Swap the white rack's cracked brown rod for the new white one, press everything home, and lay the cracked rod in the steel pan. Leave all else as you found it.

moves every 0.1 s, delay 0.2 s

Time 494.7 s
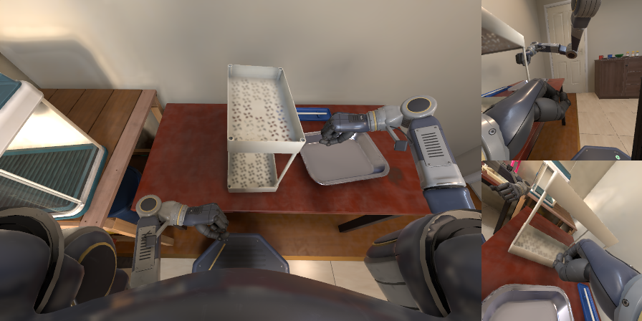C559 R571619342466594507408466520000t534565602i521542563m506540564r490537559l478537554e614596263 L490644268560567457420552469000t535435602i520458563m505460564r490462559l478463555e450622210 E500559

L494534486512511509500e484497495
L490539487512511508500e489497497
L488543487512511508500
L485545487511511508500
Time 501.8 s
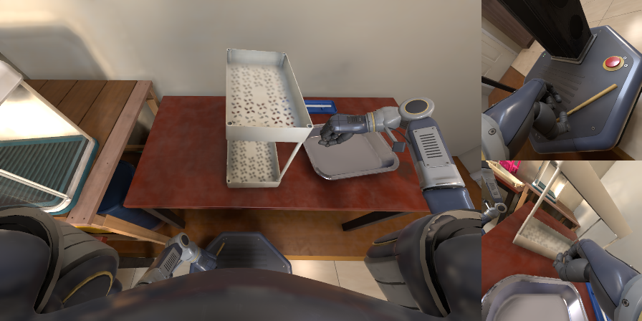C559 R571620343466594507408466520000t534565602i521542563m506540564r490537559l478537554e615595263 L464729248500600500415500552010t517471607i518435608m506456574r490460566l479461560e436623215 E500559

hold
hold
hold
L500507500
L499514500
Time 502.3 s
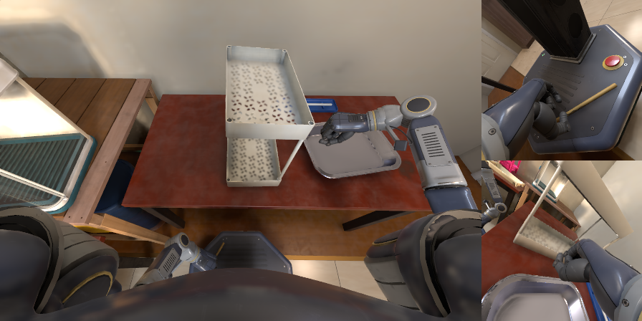C559 R571619343466594507408466520000t534565602i521542563m506540564r490537559l478537554e615595263 L464729248500600500415500552010t517471607i518435608m506456574r490460566l479461560e436623214 E500559

L499517500
L499516500
L499513501
L500510500
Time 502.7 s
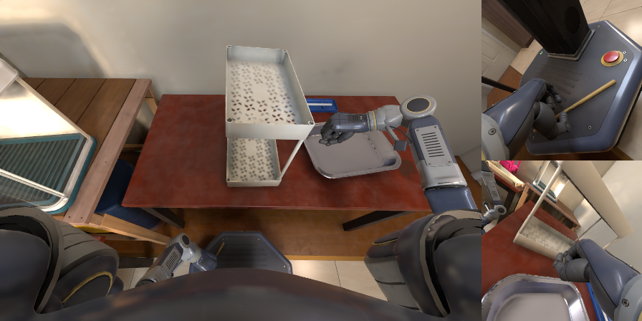C559 R571619343466594507408466520000t534565602i521542563m506540564r490537559l478537554e615595263 L464735248500600499415500552010t517471607i518435608m506456574r490460566l479461560e438625219 E500559

L500508499
L500506500
L500503500
hold
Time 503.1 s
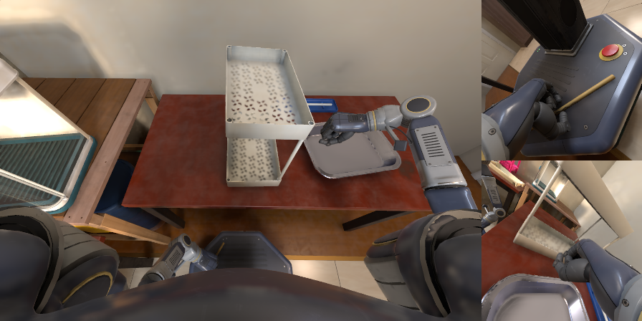C559 R571619343466594507408466520000t534565602i521542563m506540564r490537559l478537554e615595263 L464739248500600500415500552010t517471607i518435608m506456574r490460566l479461560e440626222 E500559

hold
Lt500495500i500505500
hold
Li500505500
Li501505500
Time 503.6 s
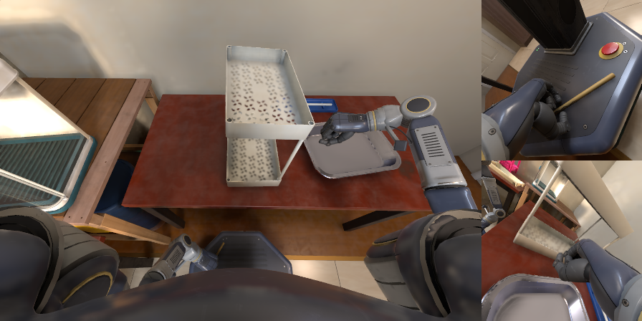C559 R571619343466594507408466520000t534565602i521542563m506540564r490537559l478537554e615595263 L464739248500600500415500552007t517469607i518437608m506456574r490460566l479461560e440626223 E500559

Li501505500
Lt501498500i501505500
Lt500497500i500505500
Lt500497500i500505500
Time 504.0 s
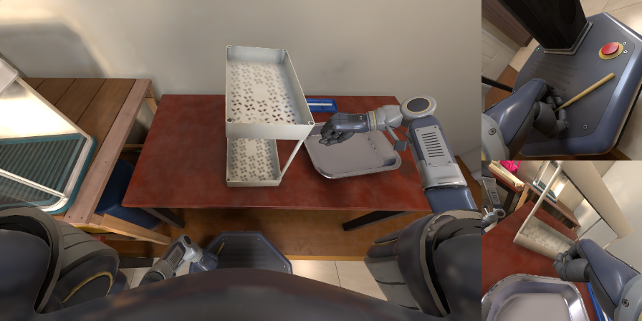C559 R571619343466594507408466520000t534565602i521542563m506540564r490537559l478537554e615595263 L464739248500600500415500552001t517466607i519443608m506456574r490460566l479461560e440626223 E500559

Lt500501499i500501499
L499501500t501498497i501503497m500500498r500500498l500500499
Lt501497497i501504497m500500497r500500497l500500497
Lt500495498m500500497l501500497
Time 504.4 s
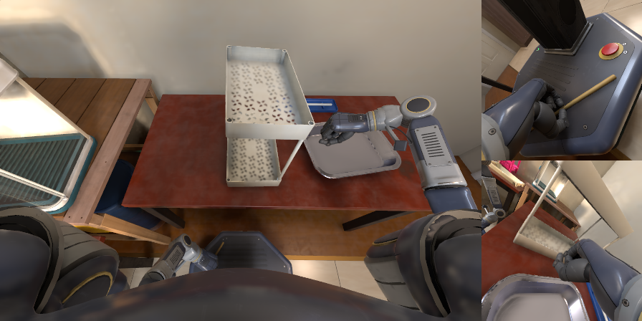C559 R571619343466594507408466520000t534565602i521542563m506540564r490537559l478537554e615595263 L464739248500600500415500552000t517466607i519445608m506456574r490460566l479461560e440626223 E500559

Lm500500497r500500497
Lm500500497r500500497l501499498
Lm500500497l500500498
Lm500500497r500500497l500500498
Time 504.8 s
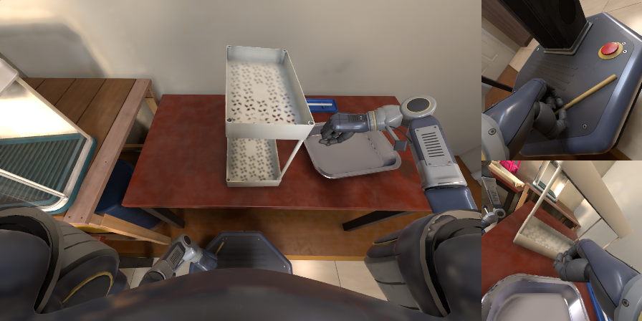C559 R571619343466594507408466520000t534565602i521542563m506540564r490537559l478537554e615595263 L463739248500600500415500552000t518466607i519446608m506456570r490460563l479461557e440626223 E500559

Lm500500497l500500498
hold
Lm500499498r500499498l500499499
hold
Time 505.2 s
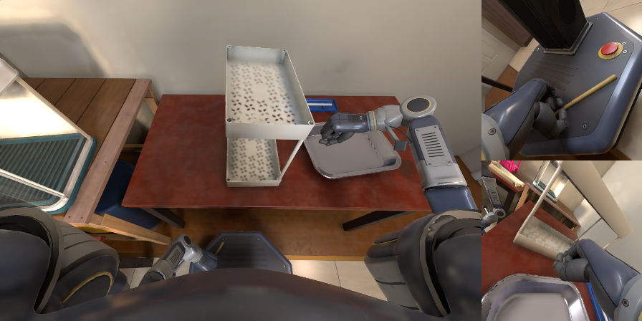C559 R571619343466594507408466520000t534565602i521542563m506540564r490537559l478537554e615595263 L463739248500600500415500552000t518466607i519446608m507456566r490460559l479460553e440626223 E500559

hold
Lm500500499r499499499l500499499
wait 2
L500496500
L500492500
L500491499
L500491500
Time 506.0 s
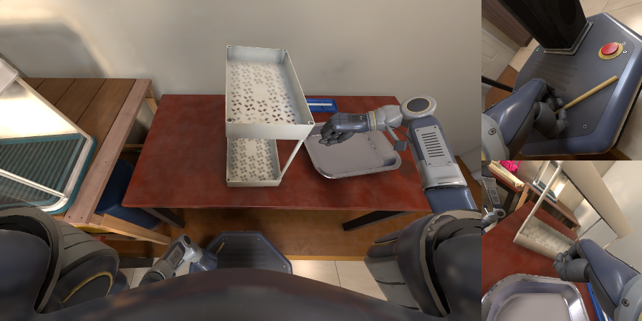C559 R571619343466594507408466520000t534565602i521542563m506540564r490537559l478537554e615595263 L463738248500600500415500552000t517466607i519446608m507455564r490458557l478459552e439626221 E500559

L500491500
L500491499
hold
hold
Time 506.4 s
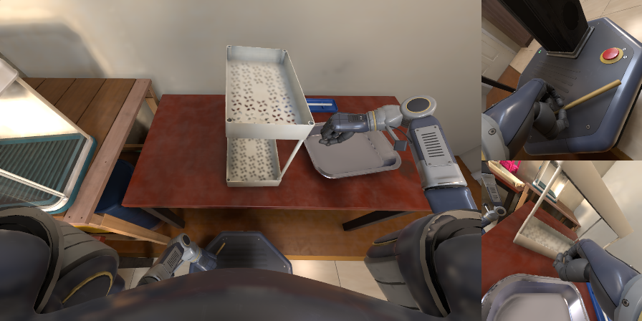C559 R571619343466594507408466520000t534565602i521542563m506540564r490537559l478537554e615595263 L464734248500600500415500552000t517466607i519446608m507455564r490458557l478459552e438624218 E500559

hold
hold
R500497499 L500497500
R500490499e500491500 L500491500e500491500
R499482499e500482500 L500483500e500482501
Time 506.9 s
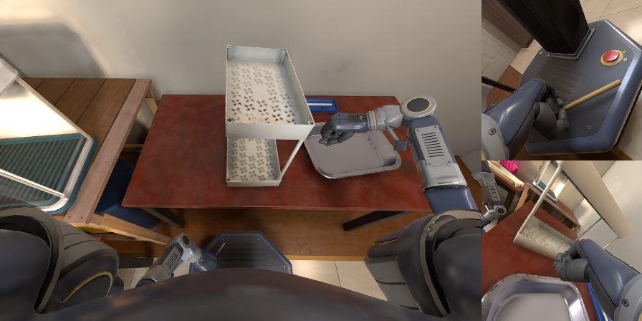C559 R571619343466594507408466520000t534565602i521542563m506540564r490537559l478537554e615595263 L464733248500600500415500552000t517466607i519446608m507455564r490458557l478459552e437624217 E500559

R499476499e500478500 L500477500e500478500
R499474499e500478501 L499475500e499478497
R499475499e501478501 L499476499e499478497
R499480499e500480500 L500481499e501480501
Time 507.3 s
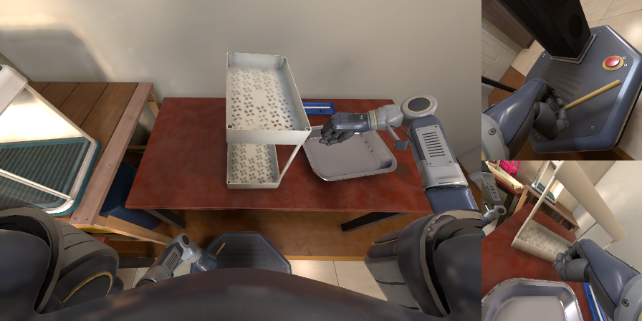C559 R571618342466594507408466520000t534565602i521542563m506540564r490537559l478537554e615594263 L464732248500600500415500552000t517466607i519446608m507455564r490458557l478459552e437623217 E500559

R500489499e499485499 L500489500e502485505
Le502493504
L500500500
R499499500
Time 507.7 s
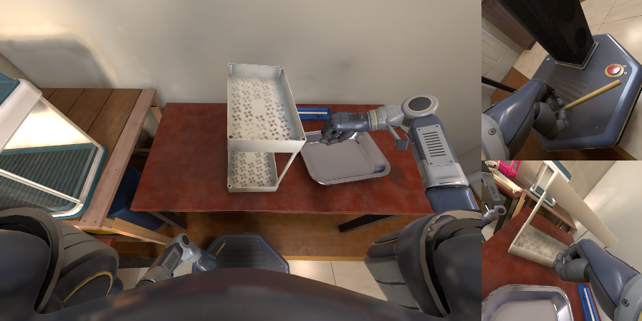C559 R571619342467594507408466520000t534565602i521542563m506540564r490537559l478537554e615595263 L464733248500600500415500552000t517466607i519446608m507455564r490458557l478459552e438624218 E500559

hold
hold
B499498500
B497492499
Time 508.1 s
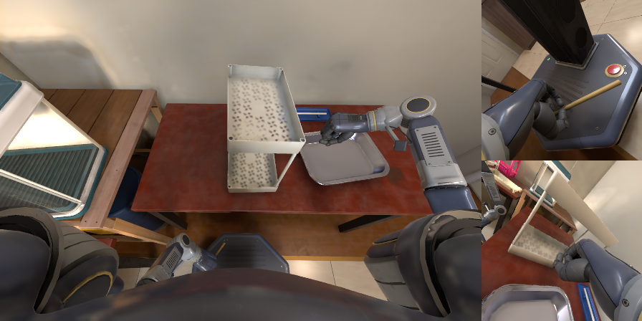C559 R571619343466594507408466520000t534565602i521542563m506540564r490537559l478537554e615595263 L464733248500600500415500552000t517466607i519446608m507455564r490458557l478459552e438624218 E500559

Lt501495497i500503499r500499500 B494484497
B490475495
B487466494
B484459493
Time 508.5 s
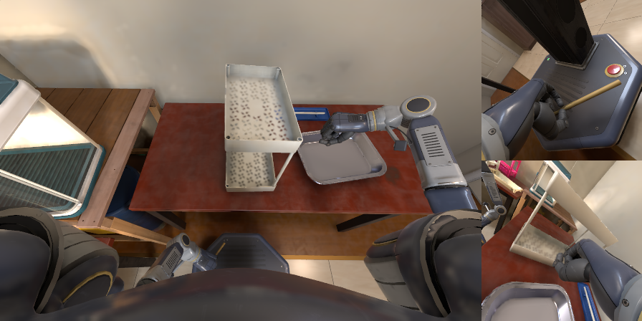C559 R572619342467594507408466520000t534565602i521542563m506540564r490537559l478537554e617595261 L464734248500600499415500552000t517465607i519446608m507455564r490458557l478459552e440624217 E500559

B482453492
B479447491
B477443490
B476440490
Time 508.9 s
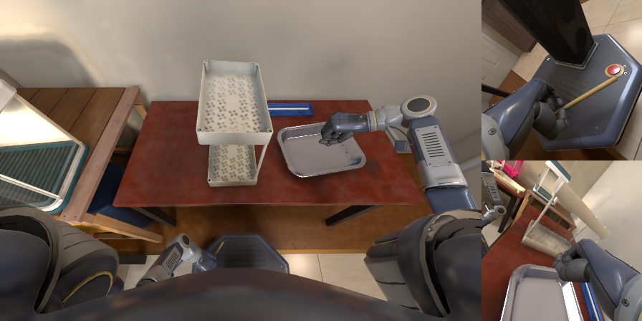C559 R572619342467594507408466520000t534565602i521542563m506540564r490537559l478537554e618595261 L464734248500600500415500552000t517465606i519445609m507455564r490458558l478459552e441624216 E500559

B475437489
B475436489
B475436489
B475437489
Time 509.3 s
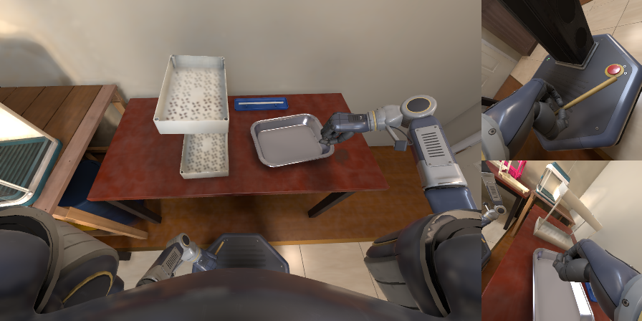C559 R572619343467594507408466520000t534565602i521542563m506540564r490537559l478537554e619595261 L464733248500600500415500552000t517465606i519445609m507455564r490458558l478459552e441624216 E500559

R499499499 B476439489
B478443490
B480448491
B482454492
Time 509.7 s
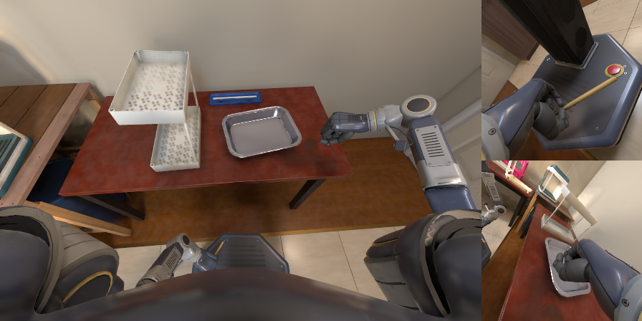C559 R571619343466594507408466520000t534565602i521542563m506540564r490537559l478537554e617595261 L463733248500600500415500552000t517465606i519445609m507455564r490458558l478459552e440624217 E500559

B484461493
Lt501496498i501505497 B487468494
B491476496
B494484498
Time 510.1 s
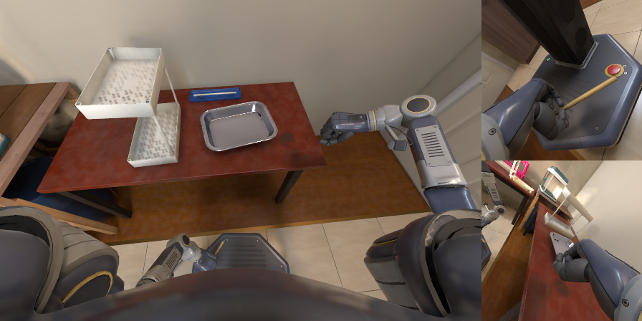C559 R571619343466594507408465520000t534565602i521542563m506540564r490537559l478537554e616595262 L463733248500600500415500552000t517465606i519445609m507455564r490458558l478459552e438624217 E500559

hold
hold
hold
hold
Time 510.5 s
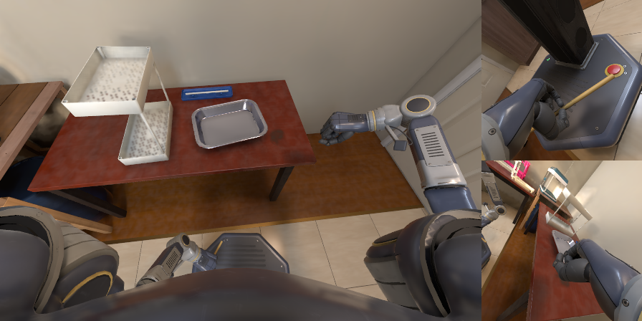C559 R571619343466594507408465520000t534565602i521542563m506540564r490537559l478537554e614595263 L463733248500600500415500552000t518465606i519445609m507455564r490458558l478459552e437624218 E500559

hold
hold
hold
hold
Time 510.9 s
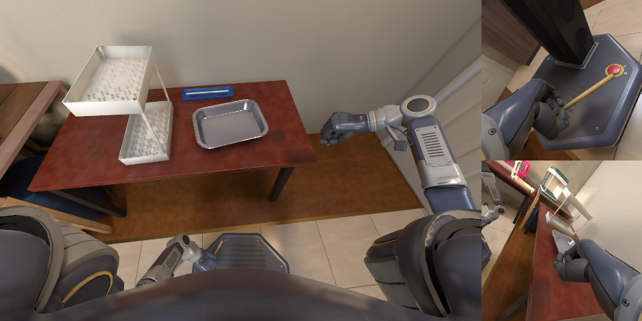C559 R571619343466594507408466520000t534565602i521542563m506540564r490537559l478537554e615595263 L464733248500600500415500552000t518465606i519445609m507455564r490458558l478459552e437624218 E500559

hold
L500498502500499500500
L501496508500496500500
L501493514500492499500
L502488521500489499500e508501500
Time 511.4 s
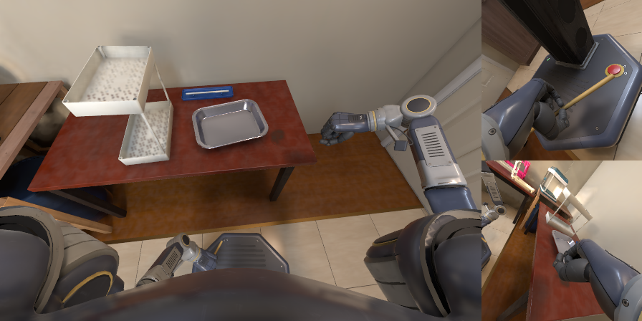C559 R571619343466594507408466520000t534565602i521542563m506540564r490537559l478537554e615595263 L464733249500600500414500551000t518465606i519445609m507455564r490458558l478459552e438624218 E500559

L501484526500486499500e511501499
L500479533500481499500t500497499e512501499
L499474539499476499500e513501498
L496469542499472499500e513500497
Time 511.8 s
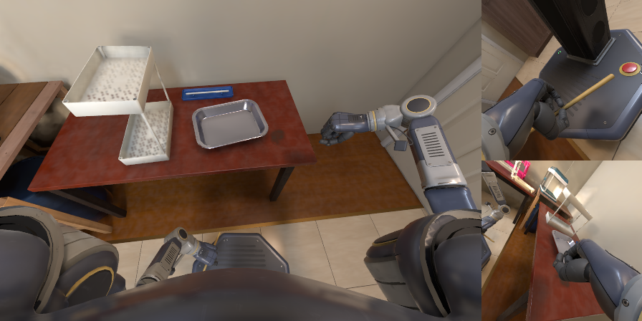C559 R571619343466594507408466520000t534565602i521542563m506540564r490537559l478537554e615595263 L464727259501600499406501534000t518465606i519445609m507455564r490458558l478459552e442625217 E500559

L493465544500469499500t500496499e513498495
L490462543501467499500t500497499i500502500e514497493
L501506491500506500500e498501501
Lt500498499i500503499
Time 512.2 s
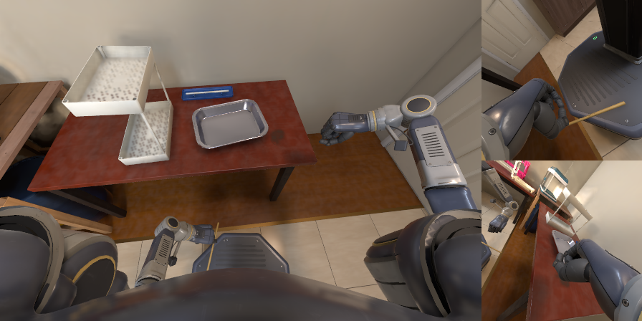C559 R571619343466594507408466520000t534565602i521542563m506540564r490537559l478537554e615595263 L462713278503600500401503490000t518462605i519449606m507455564r490458558l478459552e448624215 E500559

Lt500497499
hold
hold
L500501499t500499500i500501500
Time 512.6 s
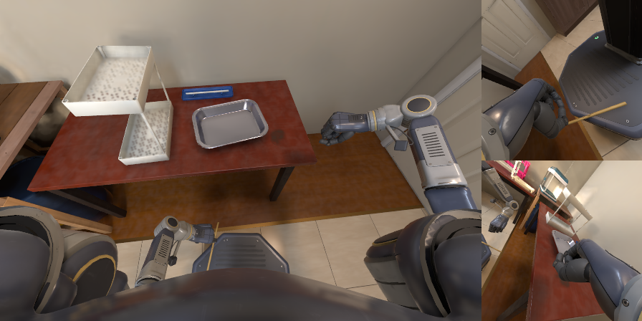C559 R571619343466594507408466520000t534565602i521542563m506540564r490537559l478537554e615595263 L463716273502600499400502502000t517461606i519450607m507455564r490458558l478459552e446624216 E500559

R499504499e500505500 L500506500m500500502r500500501l501501501e499505501
R499512499e500513500 L500513500r500501502l501501502e499513500
R499520499e500520500 L500520499t500498499m500501503e500520500
R500524500e499523500 L499524499e501522501
R500524500e499523500 L499525500r500500501l500500501e501522502
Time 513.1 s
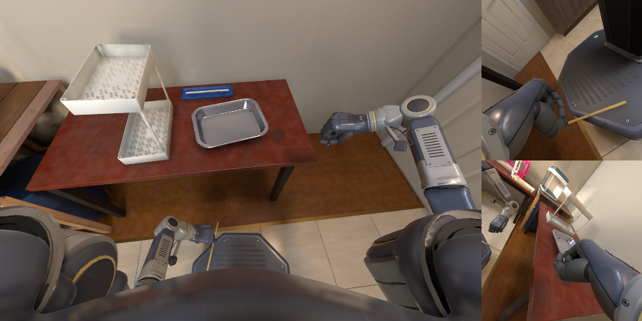C559 R571620342466594507408466520000t534565602i521542563m506540564r490537559l478537554e615596263 L463717273503600499400503502000t517462606i519450607m507456566r490458559l479460554e446626216 E500559

R499521499e500521500 L500522500e500521501
R499515499e501518500 L500515500e499519497
Re501510501 Le499511497
hold
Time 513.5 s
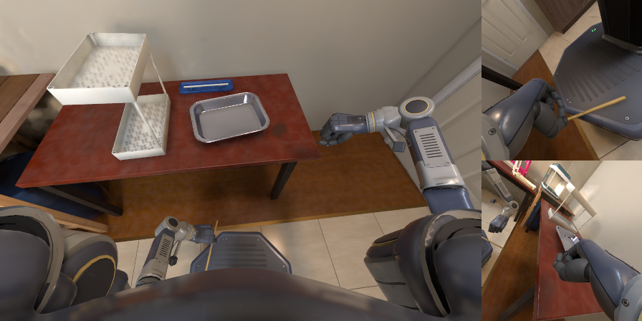C559 R571621342466594507408466520000t534565602i521542563m506540564r490537559l478537554e615596263 L463718273503600499400503502000t517462606i519450607m507457567r490459560l478460555e446626217 E500559

L500500499
hold
hold
L500508499500502500500
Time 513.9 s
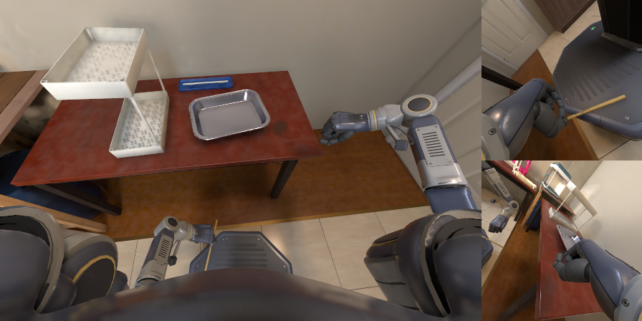C559 R571619343466594507408466520000t534565602i521542563m506540564r490537559l478537554e615595263 L463716273502600499400502502000t517462606i519450607m507457567r490459560l478460555e446624216 E500559

L501516498500504501500t501500500i500498500m500500502r500501501l500500501
L501520497501505501500t500505501i499492500m500501503r500500502l500500502
L501520497501505501500t500507501i498488500m500502504r500500502
L501520496501505501500t500507501m500501504r500500502l500500502
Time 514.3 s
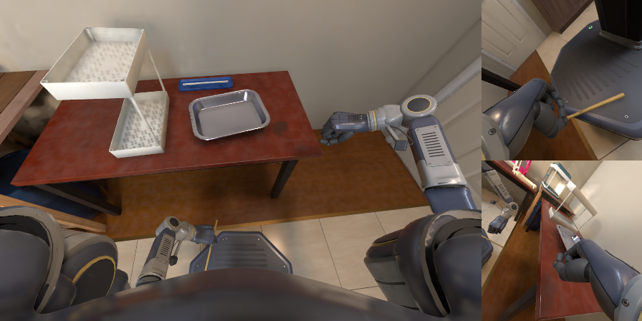C559 R571619343466594507408466520000t534565602i521542563m506540564r490537559l478537554e615595263 L464721273502600499400502506000t518462606i519448607m507457568r490459561l478460555e446626219 E500559

L501519497500505501500t500504500r500500502
L501519497500505501500i500498500r500500502l500500502
L501516497501504500500m500499501r500500502
L501509498501502500500
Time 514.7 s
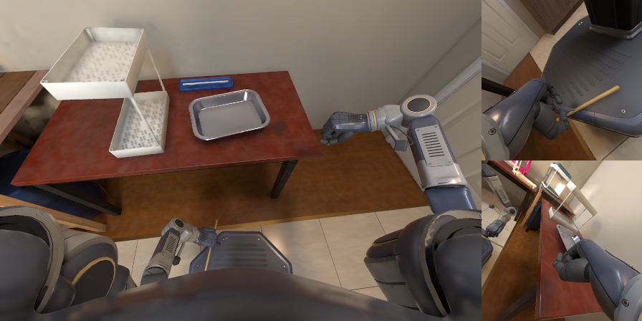C559 R571619343466594507408466520000t534565602i521542563m506540564r490537559l478537554e615595263 L464730272500600499401500513006t517469607i518437608m507458573r490459564l478460558e446628225 E500559

L500503500500501500500m500499501r500501501l501501501
Lr500501501
hold
hold
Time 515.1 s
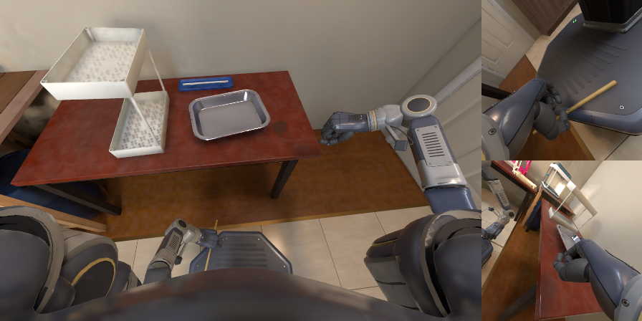C559 R571619343466594507408466520000t534565602i521542563m506540564r490537559l478537554e615595263 L464733271500600500401500517007t517469607i518437608m507457574r490459565l478460559e446628227 E500559

L499504499
L499508500500501500500
L498509501500502500500
L498509501500502500500
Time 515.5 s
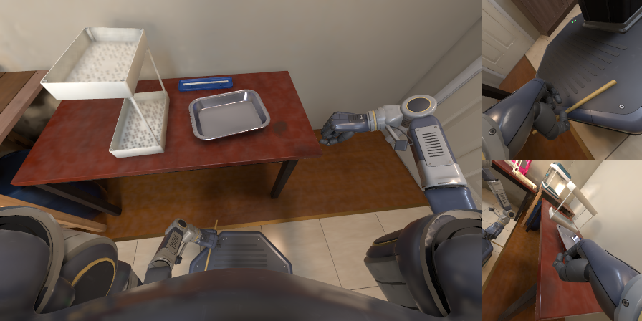C559 R571619343466594507408466520000t534565602i521542563m506540564r490537559l478537554e615595263 L464735271500600500401500517007t517469607i518437608m507457574r490460566l479461560e447629229 E500559

L498509500500501500500
L499508500501501500500
hold
L500501500500501500500
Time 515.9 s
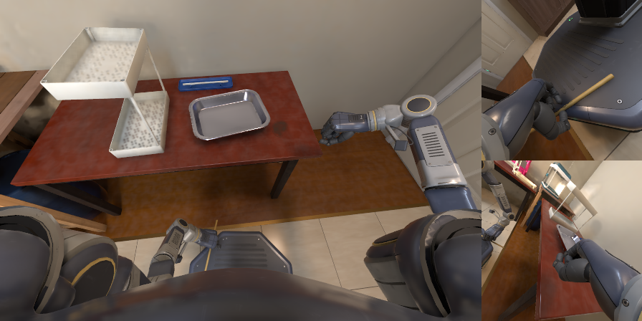C559 R571619343466594507408466520000t534565602i521542563m506540564r490537559l478537554e615595263 L464739271500600500402500519007t517469607i518437608m507457574r490460566l479461560e448630234 E500559

hold
hold
Lt500496500i500504500
Lt500495500i500505500
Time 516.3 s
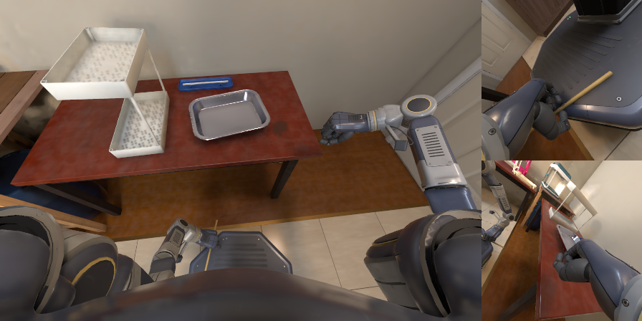C559 R571619343466594507408466520000t534565602i521542563m506540564r490537559l478537554e615595263 L464739271500600500402500520007t517469607i518437608m507457574r490460566l479461560e448630234 E500559

hold
Li501505500
Lt500499500i501505500
Lt500499500i501505500
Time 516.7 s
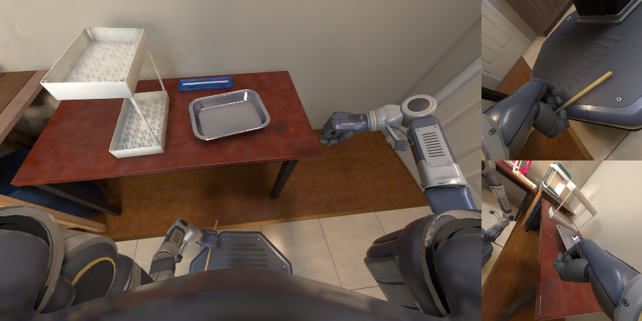C559 R571619343466594507408466520000t534565602i521542563m506540564r490537559l478537554e615595263 L464739271500600500402500520001t517465607i518441608m507457574r490460566l479461560e448630234 E500559

Lt500502500i500501500
Lt500499498i500502498m500500499r500500499l500500499
Lt500497497i500503498m500500497r500500497l500500497
Lt501496498i501504498l501500497
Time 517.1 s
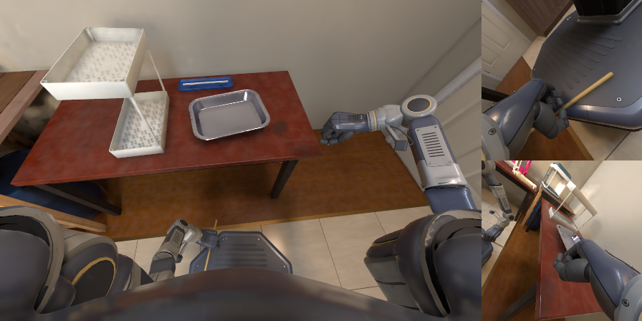C559 R571619343466594507408466520000t534565602i521542563m506540564r490537559l478537554e615595263 L464739271500600500402500520000t517465607i519445608m507457574r490460566l479461560e448630234 E500559

Lm500500497r500500497
Lm500500497r500500497l501499498
Lm500500497l500500498
Lt500496498i500503499m500500497r500500497l500500498
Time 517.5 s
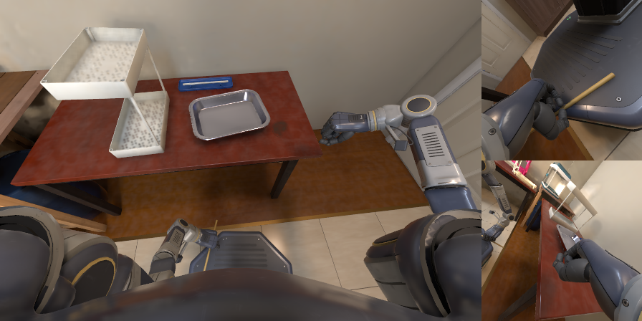C559 R571619343466594507408466520000t534565602i521542563m506540564r490537559l478537554e615595263 L464739271500600500402500520000t518465606i519446607m507457570r490460562l479461556e448630234 E500559

Lm500500497r500499497l500500498
hold
Lm500499498l500499499
hold
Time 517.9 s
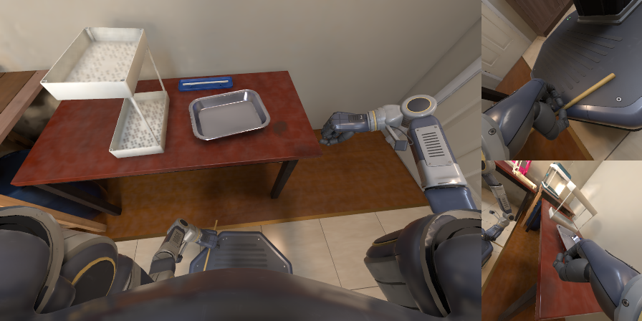C559 R571619343466594507408466520000t534565602i521542563m506540564r490537559l478537554e615595263 L464739271500600500402500520000t518465606i519446607m507457567r490460559l479460554e448630234 E500559

Lm500499499r500499499l500499499
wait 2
L502500503500496500500
L505500506500493500500
L509500510500490500500
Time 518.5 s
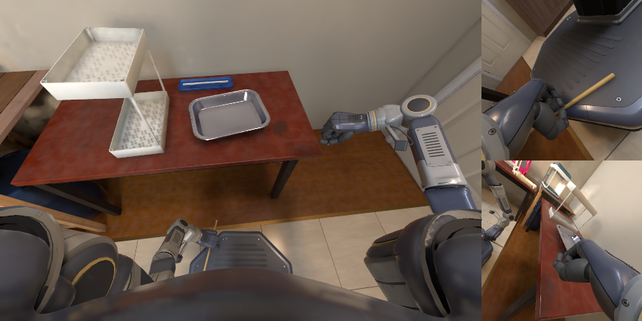C559 R571619343466594507408466520000t534565602i521542563m506540564r490537559l478537554e615595263 L464739272500600500402500518000t518465606i519446607m507456565r490458558l478459552e448630234 E500559

L511499513500487500500
L511499514500486500500
L512499513501486499500
L512499513501486499500
